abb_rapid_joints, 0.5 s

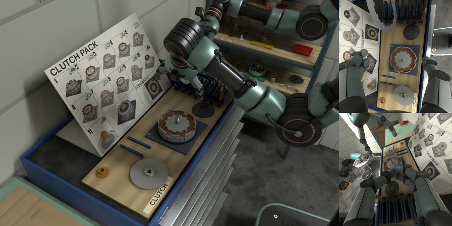R joints 30 -3 69 62 -88 28, 594 1 192, 8 91 -41, 94 -21 -27, 0, tips 0 -7 144, 12 6 146, -12 6 146. L joints 27 7 95 34 -107 3, 570 180 191, 18 -43 -89, -96 10 -25, 119, tips 0 69 146, 12 -67 147, -12 -67 147. Torso joints 943. Base. Camera 302 886 757, 29 -69 -67, -92 -40 1
T_ROB_R: MoveAbsJ [29.8,-3.2,69.3,62.1,-88.0,27.9], vmax, fine, tool0;
T_ROB_R: g_MoveTo 0.0;
T_ROB_R: Set_thumb [0.0,-7.1,144.4];
T_ROB_R: Set_index [11.5,6.2,146.3];
T_ROB_R: Set_middle [-11.5,6.1,145.6];
T_ROB_L: MoveAbsJ [26.5,7.3,95.1,34.0,-107.4,3.2], vmax, fine, tool0;
T_ROB_L: g_MoveTo 118.8;
T_ROB_L: Set_thumb [0.0,68.6,146.3];
T_ROB_L: Set_index [11.5,-67.3,147.2];
T_ROB_L: Set_middle [-11.5,-67.3,146.9];
Set_torso [942.6];
Set_base [0.0,0.0,0.0];

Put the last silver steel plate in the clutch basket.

T_ROB_R: MoveAbsJ [36.9,-7.8,61.9,53.0,-93.5,60.8], vmax, fine, tool0;
T_ROB_R: Set_thumb [0.0,11.1,134.6];
T_ROB_R: Set_index [11.5,-8.5,138.5];
T_ROB_R: Set_middle [-11.5,-7.7,138.9];
T_ROB_L: MoveAbsJ [26.2,5.5,96.7,36.5,-105.5,4.3], vmax, fine, tool0;
T_ROB_L: g_MoveTo 120.0;
T_ROB_L: Set_thumb [0.0,69.6,146.1];
T_ROB_L: Set_index [11.5,-68.2,146.9];
T_ROB_L: Set_middle [-11.5,-68.4,146.7];
Set_base [-0.1,0.2,0.0];
